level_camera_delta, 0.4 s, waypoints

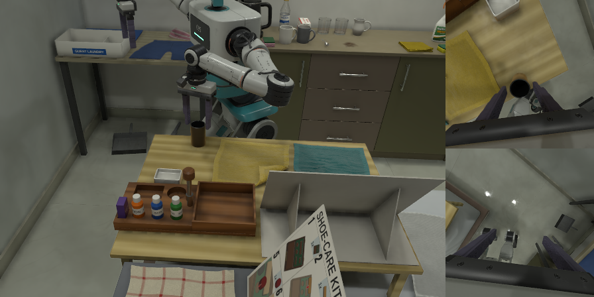R -393 551 1625, 0 100 0, -42 0 91, 128. L -79 717 1215, 0 100 1, -92 0 40, 72. Base. Camera 809, 1 56 83, 100 -2 0

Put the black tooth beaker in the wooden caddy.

L500531501500500500500 B500500500
